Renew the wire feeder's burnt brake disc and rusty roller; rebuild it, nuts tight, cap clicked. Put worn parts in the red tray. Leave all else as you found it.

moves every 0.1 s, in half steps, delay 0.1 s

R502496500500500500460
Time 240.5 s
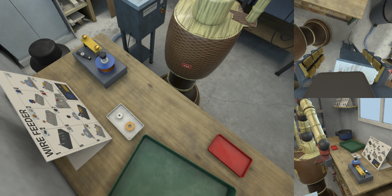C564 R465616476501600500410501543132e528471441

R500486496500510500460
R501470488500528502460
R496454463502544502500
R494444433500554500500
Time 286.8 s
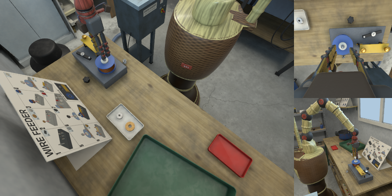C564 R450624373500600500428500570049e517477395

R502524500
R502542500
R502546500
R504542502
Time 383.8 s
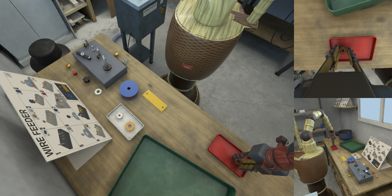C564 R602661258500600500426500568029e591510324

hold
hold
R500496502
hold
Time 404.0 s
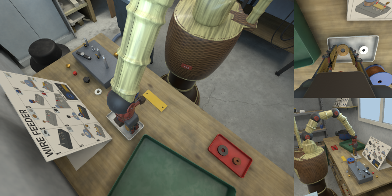C564 R484663295500600500428500570043e522508344

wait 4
R500476502
R499454506
R492426521
R485412545500500500500
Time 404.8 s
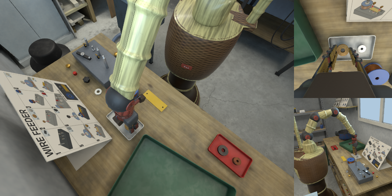C564 R484657296500600500428500570043e523505346

R469406573
R457412598
R450420615
R448424619
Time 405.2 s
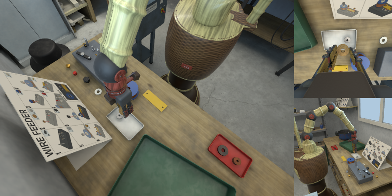C564 R477640311500600499428501569043e524491358

R450428619
R450432621
R450438623
R447442627
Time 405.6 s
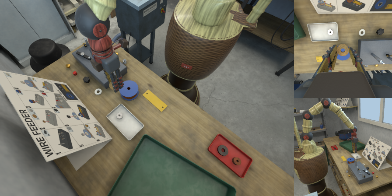C564 R467626335500600498428501569043e524480375

R445450629
R445462629
R450488623
R455510612
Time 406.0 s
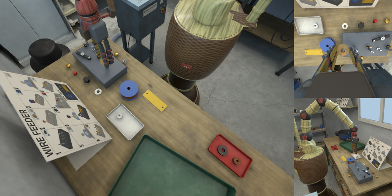C564 R456618360501600498428502569043e523474390

R469530577
R485538543
R498530514
hold
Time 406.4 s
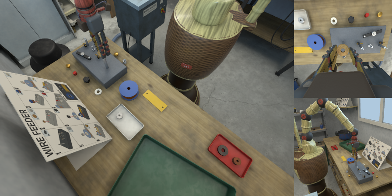C564 R450623373501600499428501570043e518476396

hold
hold
hold
R500508500
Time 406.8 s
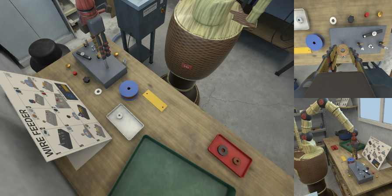C564 R450625373500600500428500569043e517477395

R498518498
R500526496
R500526498
R502528500
